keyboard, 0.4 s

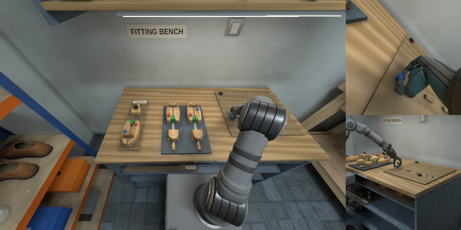R 382 601 500, 0 100 0, 15 0 99, 7, tips 14 24 91, 15 52 91, 5 36 56. Base. Head 0 49. Camera 623, 0 76 65, 100 0 0

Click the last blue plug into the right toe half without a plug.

> a19 r29 w2 k1 e2 x7 middle 0 0 -2
